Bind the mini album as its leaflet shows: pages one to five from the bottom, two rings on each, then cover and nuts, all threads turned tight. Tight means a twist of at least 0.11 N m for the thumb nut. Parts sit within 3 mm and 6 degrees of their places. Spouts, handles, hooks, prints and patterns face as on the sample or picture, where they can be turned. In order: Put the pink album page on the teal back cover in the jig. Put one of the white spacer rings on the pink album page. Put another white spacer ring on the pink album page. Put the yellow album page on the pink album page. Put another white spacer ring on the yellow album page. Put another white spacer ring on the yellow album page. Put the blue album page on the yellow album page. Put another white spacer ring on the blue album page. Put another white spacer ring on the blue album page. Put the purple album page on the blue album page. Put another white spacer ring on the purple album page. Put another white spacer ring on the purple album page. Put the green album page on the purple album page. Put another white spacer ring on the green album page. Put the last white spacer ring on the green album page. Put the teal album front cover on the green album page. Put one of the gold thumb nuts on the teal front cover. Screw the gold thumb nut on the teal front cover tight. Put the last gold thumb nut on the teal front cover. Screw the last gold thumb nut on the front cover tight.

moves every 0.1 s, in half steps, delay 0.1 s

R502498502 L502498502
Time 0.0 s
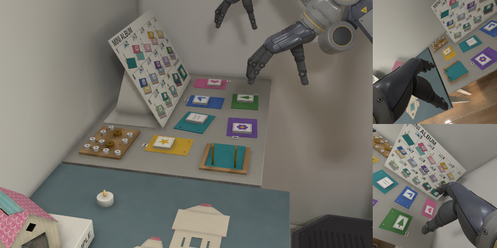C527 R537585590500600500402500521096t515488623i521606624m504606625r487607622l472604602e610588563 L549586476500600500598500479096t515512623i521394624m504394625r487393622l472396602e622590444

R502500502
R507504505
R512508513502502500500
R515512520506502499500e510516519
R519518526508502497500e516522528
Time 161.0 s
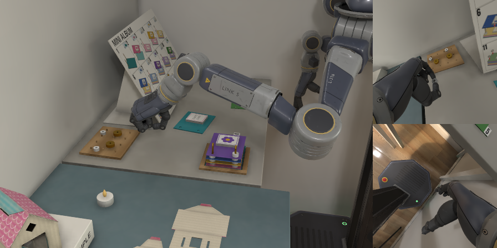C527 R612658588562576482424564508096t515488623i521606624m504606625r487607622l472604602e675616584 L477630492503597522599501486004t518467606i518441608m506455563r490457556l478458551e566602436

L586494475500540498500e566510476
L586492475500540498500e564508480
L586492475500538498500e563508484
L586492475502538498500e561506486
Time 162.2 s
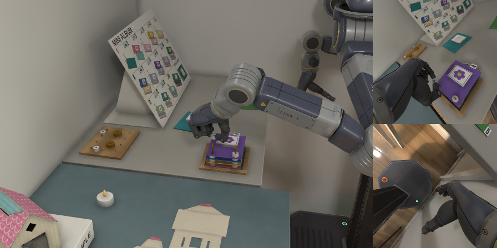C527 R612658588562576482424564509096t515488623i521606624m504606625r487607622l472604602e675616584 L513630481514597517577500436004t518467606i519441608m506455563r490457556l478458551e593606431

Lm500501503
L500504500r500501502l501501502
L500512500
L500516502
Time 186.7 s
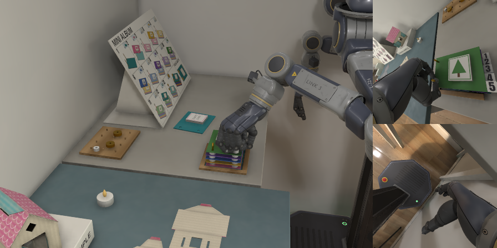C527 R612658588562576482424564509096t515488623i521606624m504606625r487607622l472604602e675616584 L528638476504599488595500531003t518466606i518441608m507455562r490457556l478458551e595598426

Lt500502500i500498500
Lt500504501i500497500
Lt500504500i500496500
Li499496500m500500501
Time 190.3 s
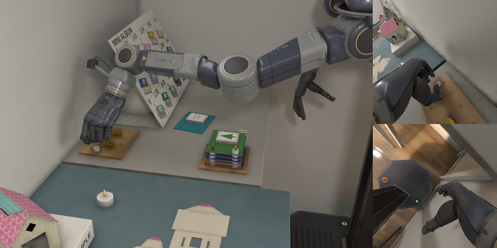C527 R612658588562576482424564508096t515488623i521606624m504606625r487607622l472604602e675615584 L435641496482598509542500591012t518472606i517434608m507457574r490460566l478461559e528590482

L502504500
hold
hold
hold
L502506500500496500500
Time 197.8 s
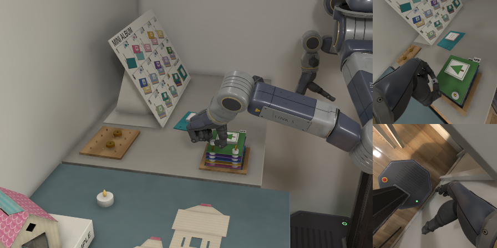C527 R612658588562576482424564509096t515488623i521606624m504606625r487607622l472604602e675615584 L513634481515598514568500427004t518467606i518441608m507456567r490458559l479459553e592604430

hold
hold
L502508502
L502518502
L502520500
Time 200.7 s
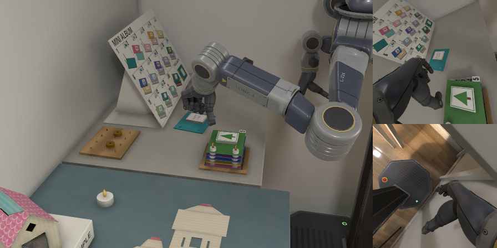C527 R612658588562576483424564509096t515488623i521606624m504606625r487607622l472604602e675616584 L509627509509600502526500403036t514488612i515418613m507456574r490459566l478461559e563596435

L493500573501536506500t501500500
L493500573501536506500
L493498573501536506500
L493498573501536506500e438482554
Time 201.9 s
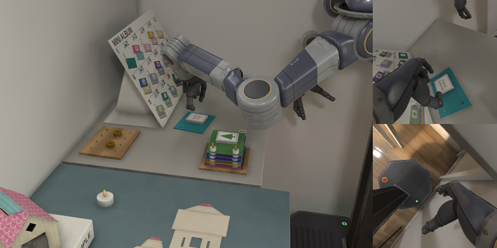C527 R612658588562576482424564508096t515488623i521606624m504606625r487607622l472604602e675616584 L504638545500600500463500407036t515488612i515418613m507456574r490460566l478461559e537596462

L502516500
hold
L502500500
hold
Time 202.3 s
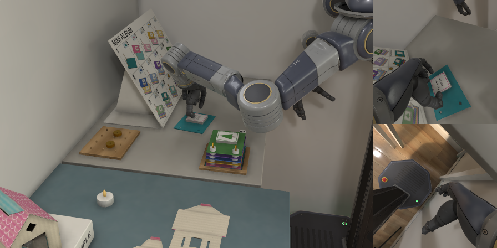C527 R612658588562576482424564508096t515488623i521606624m504606625r487607622l472604602e675616584 L504642544500600500463500407036t515488612i515418613m507456574r490460566l478461559e538597462

hold
L502506500
L502516500
L502520500
L502516500
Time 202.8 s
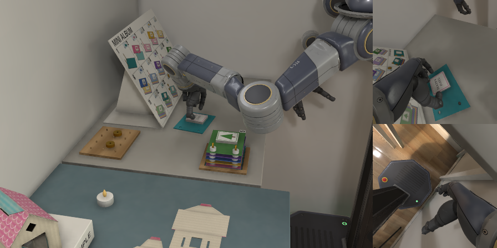C527 R612658588562576482424564508096t515488623i521606624m504606625r487607622l472604602e675616584 L504644544500600500464500407036t515488612i515418613m507456574r490460566l478461559e539599462

L502514500
L502514500
L502514502
L502512500
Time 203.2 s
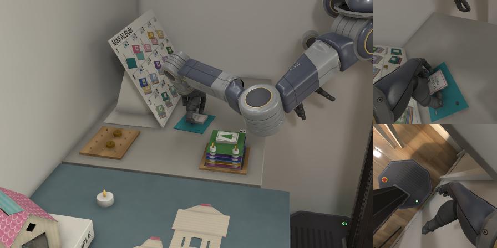C527 R612658588562576482424564508096t515488623i521606624m504606625r487607622l472604602e675616584 L504647544500600500464500407037t515489612i515418613m507456574r490460566l478461559e539600462

L502514500t500496495i500504494
Lt501495495i501505495
Lt501495496i501506496
L502504502t501495498i500500501
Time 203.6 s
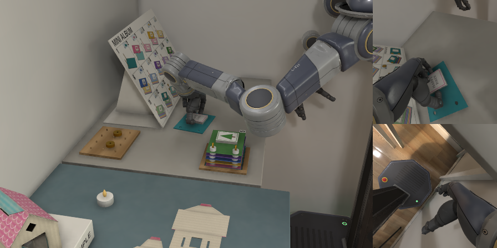C527 R612658588562576482424564508096t515488623i521606624m504606625r487607622l472604602e675616584 L504649544500600500464500407031t516485607i516421608m507456574r490460566l478461559e540601463

Lt500499500i500501500
Lt499497500i500504500m500500499r500500499l501500499
Lt500494499i501508498m500500497r500500497l501500497
hold
Lt500492498i501509498m500500497r500500497
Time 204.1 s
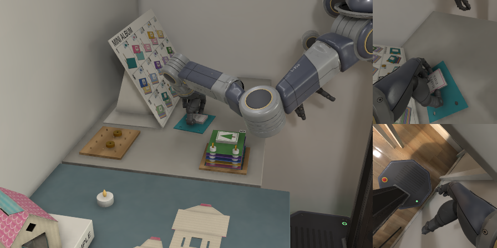C527 R612658588562576482424564508096t515488623i521606624m504606625r487607622l472604602e675616584 L504649545500600500464500407029t516483607i516423608m507456572r490460564l479461557e540601463

Lm500500497r500500497l500500498
Lm500500497l500500498
Lm500500497r500500497l500499498
hold
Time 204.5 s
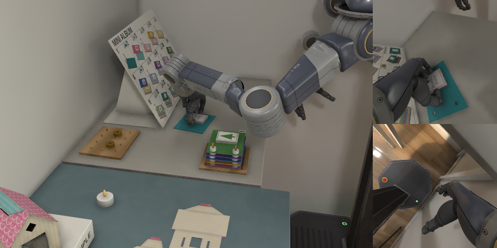C527 R612658588562576482424564508096t515488623i521606624m504606625r487607622l472604602e675616584 L504649544500600500464500407028t516482607i516423607m507456567r491460560l479460554e540601463

L502498500m500500497r500500497l500499498
L502486500
L502468500e493482495
L502442500m500499498r499499499l500499498e487470494
L504422498e487464490
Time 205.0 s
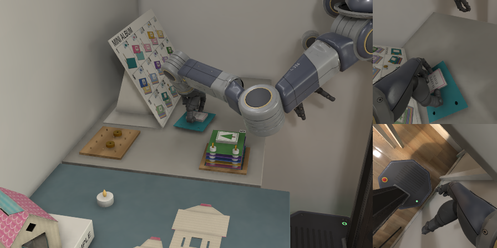C527 R612658588562576482424564508096t515488623i521606624m504606625r487607622l472604602e675616584 L504644544500600500464500407028t516482607i516423608m507456565r491460558l479459552e538597462

L510418483e495466478
L517426462500496500500m500500499r500499499e510474465
L528452432500492500500e535492441
L537480407500492500500e558508428
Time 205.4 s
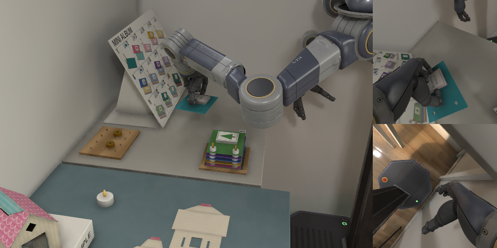C527 R612658588562576482424564508096t515488623i521606624m504606625r487607622l472604602e675616584 L507628538500600500465500406028t516482607i516423608m507455563r490459557l478458551e541592453

L542494398500492500500r500498499e573516424
L542498398500490500500e580516432
L542500398500490498500e585514439
L542500400500492498500e586512447
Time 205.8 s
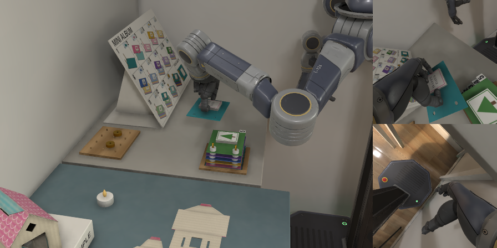C527 R612658588562576482424564509096t515488623i521606624m504606625r487607622l472604602e675616584 L515626516499600500473500404028t516482607i516423608m507455563r490457556l478458551e559596438

L539500407500492498500e581510458
L532502419500492498500e573508469
L522510449
L511518476498498500500
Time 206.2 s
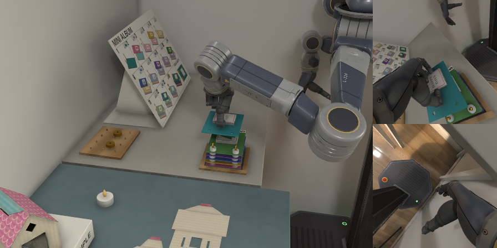C527 R612658588562576482424564509096t515488623i521606624m504606625r487607622l472604602e674616584 L523627497500600501479501402028t516482607i516423608m507455563r490457556l478458551e574598431

L503514494
hold
hold
hold
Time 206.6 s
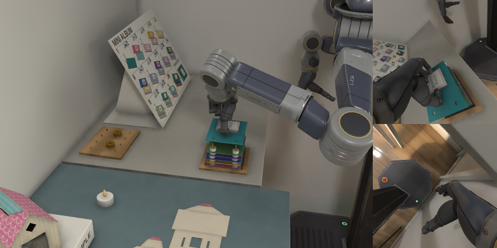C527 R612658588562576482424564509096t515488623i521606624m504606625r487607622l472604602e675616584 L523629495500600500479500402028t516482607i516423608m507455563r490457556l478458551e576599431

L502504502
L502510502
L502512500
L502510500
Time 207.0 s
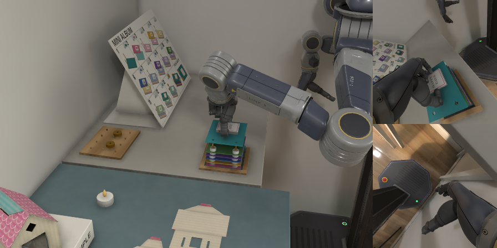C527 R612658588562576482424564509096t515488623i521606624m504606625r487607622l472604602e675616584 L523631495500600500479500402028t516482607i516423608m507455563r490457556l478458551e576600431

L502510502
L502508502
L502504502
hold
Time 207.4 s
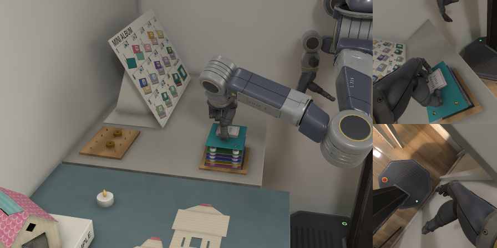C527 R612658588562576482424564509096t515488623i521606624m504606625r487607622l472604602e675616584 L524633495500600500479500402028t516482607i516423608m507455563r490457556l478458551e577601431

hold
L502500502
L502502502
L502508502
L500510502t501495499i501507498
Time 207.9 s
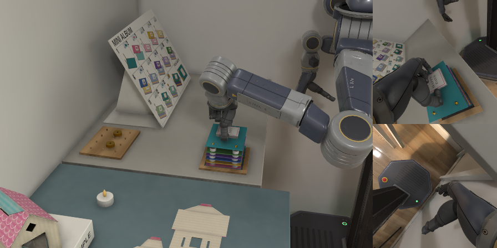C527 R612658588562576482424564509096t515488623i521606624m504606625r487607622l472604602e675616584 L524634495500600500479500402028t516482607i516423608m507455563r490457556l478458551e577602432

L500504500t500498500i500502500
L502496500t500501500i500499500
L502492502t499502500i499498502
L502490502t499503502i499497504
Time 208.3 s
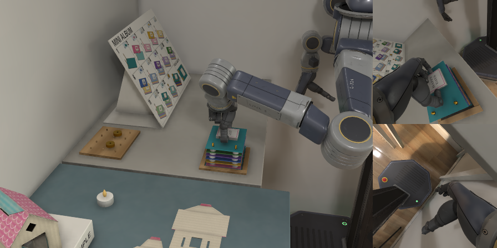C527 R612658588562576482424564509096t515488623i521606624m504606625r487607622l472604602e675616584 L524635495500600500479500402031t516484607i516421608m507455563r490457556l478458551e577602432

L502484502t499504504i500497506
L502478502t499504505i500497505m500501505r500502504l500501504
L502474502m500502507r500501503l500501503e493482493
L502474500t500502502m500502508r500502507l501502506
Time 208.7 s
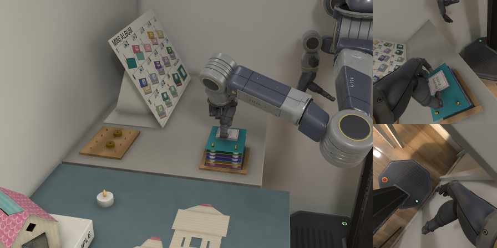C527 R612658588562576482424564509096t515488623i521606624m504606625r487607622l472604602e675616584 L524630495500600500479500402037t515488612i515417615m507457567r490458559l478459553e576600431

L502484500m500500506r500501504l500500503
Lm500499504r500500504l500500503
Li500500499r500500502l500500502
Lm500500502r500500502
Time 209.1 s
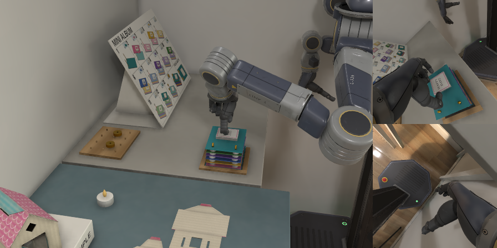C527 R612658588562576482424564509096t515488623i521606624m504606625r487607622l472604602e675616584 L524628495500600500479500402038t515489613i515417614m507456573r490459564l478460558e576599430

L500498502r500500502
R502492502e500492500 L500490502r500500502l500500501e498492500
R502478502e500478500 L502478502r500501501e500478500
R500464500e500466500 L502464502r500501501e500464500
R500454500e498460500 L502452502e498456500
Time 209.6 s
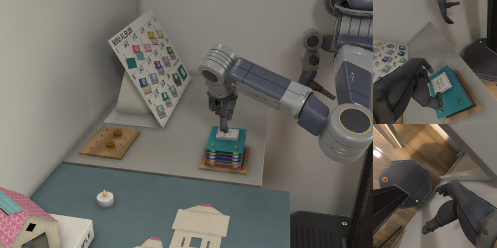C527 R612655588563576482424564509096t515488623i521606624m504606625r487607622l472604602e674612584 L524625495500600500479500402037t515489613i515417614m507457574r490459566l478460559e575594430

R502446502e496460500 L502444500l501501501e496452499
R502450502e498462500 L502450500e498456498
R502460502e500462500 L502458502e500460500
R502464502e500460500 L502460502e500462500
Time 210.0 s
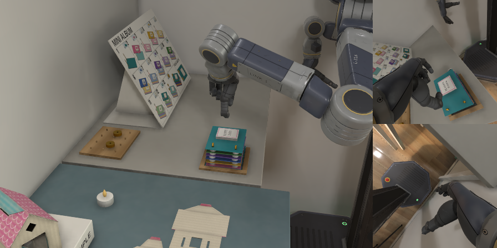C527 R612644588562576482424564509096t515488623i521606624m504606625r487607622l472604602e674603584 L524614495500600500479500402037t515489613i515417614m507457574r490460566l479461560e575584430

R502464500e500460500 L502462502e500462500
R500462500e500462500 L502460502e500462500
R502462502e500460500 L502462502e500462500
R502462502e500460500 L502462502e500462500
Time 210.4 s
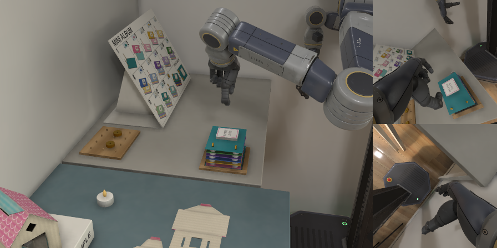C527 R612635588562576482424564509096t515488623i521606624m504606625r487607622l472604602e674594584 L524605495500600500479500402037t515489613i515417614m507457574r490460566l479461560e575576430

R502466502e502460500 L502464500e500462502
R502476502e504458500 L500474500e504468501
R502490500e502474500 L502488502
hold
